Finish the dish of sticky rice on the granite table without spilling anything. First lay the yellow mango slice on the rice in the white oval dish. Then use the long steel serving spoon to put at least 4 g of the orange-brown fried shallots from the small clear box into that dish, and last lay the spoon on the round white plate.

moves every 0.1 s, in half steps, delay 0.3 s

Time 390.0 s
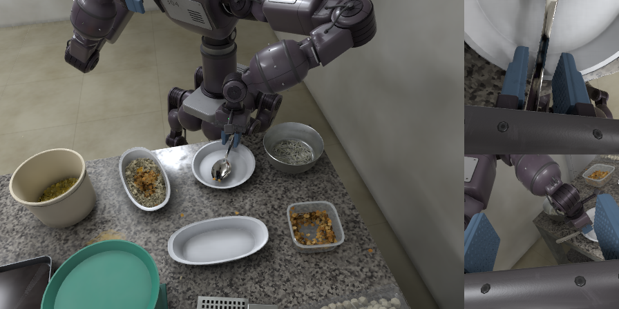C548 R444600479584507446446516417094e359667519 L494690429492597475405500531026e574606453

hold
hold
hold
hold
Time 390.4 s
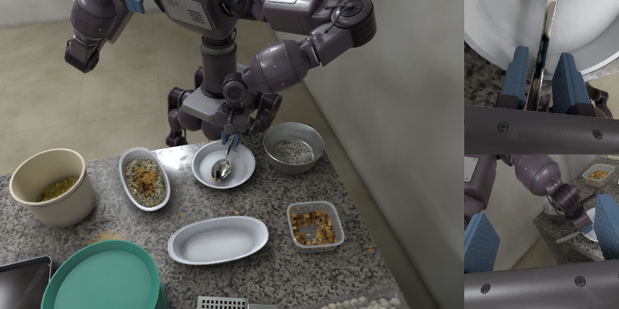C548 R444600479584507446446516417094e359667519 L494690429492597475405500531026e574606453

hold
hold
hold
hold
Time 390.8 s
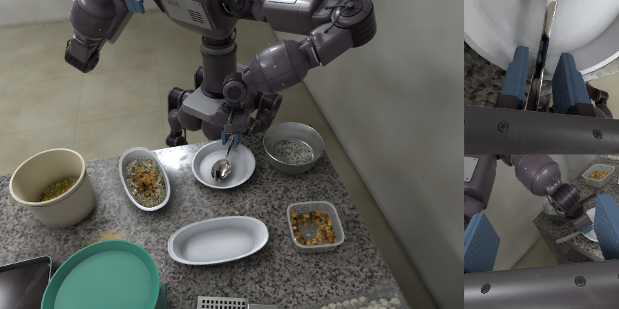C548 R444600479584507446446516417094e359667519 L494690429492597475405500531026e574606453

hold
hold
hold
hold
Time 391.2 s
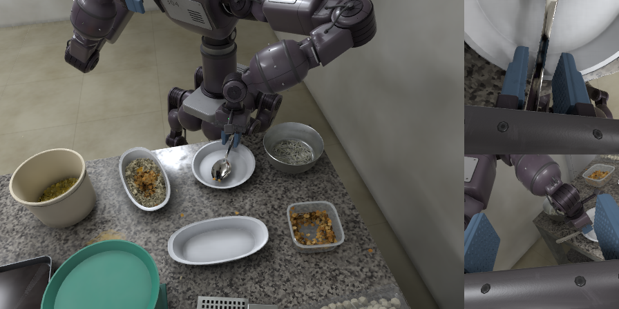C548 R444600479584507446446516417094e359667519 L494690429492597475405500531026e574606453

hold
hold
hold
hold
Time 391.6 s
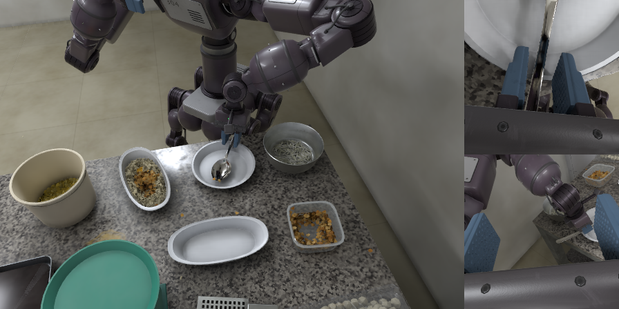C548 R444600479584507446446516417094e359667519 L494690429492597475405500531026e574606453

hold
hold
hold
hold
